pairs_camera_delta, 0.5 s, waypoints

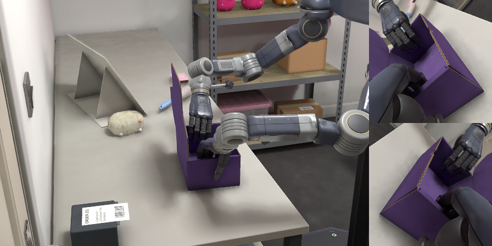R 58 48 1679, -13 95 28, 14 30 -94, 27, tips 14 27 124, 21 68 125, 4 69 125, -13 72 121, -28 72 109. L 90 139 1466, -15 87 47, 15 50 -85, 26, tips 14 -27 125, 21 -68 125, 4 -68 126, -12 -66 121, -28 -75 109. Base. Camera 792, -3 -91 -41

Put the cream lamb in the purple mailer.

R: position x=+6 y=-85 z=-15 rotation rx=-4.9 ry=+4.6 rz=+3.4 grip=+13 thumb thumb_x=+1 thumb_y=-7 thumb_z=+1 index index_x=+0 index_y=+5 index_z=+1 middle middle_x=+0 middle_y=+5 middle_z=+1 ring ring_x=+0 ring_y=+2 ring_z=+1 little little_x=+0 little_y=+5 little_z=+0 | L: position x=+11 y=-70 z=-50 rotation rx=+4.2 ry=-6.3 rz=+0.6 grip=+13 thumb thumb_x=+0 thumb_y=+8 thumb_z=+0 index index_x=+0 index_y=-7 index_z=+1 middle middle_x=+0 middle_y=-6 middle_z=+0 ring ring_x=-1 ring_y=-9 ring_z=+0 little little_x=+0 little_y=-2 little_z=+0 | base forward=+0 left=+0 turn_left=+0.0
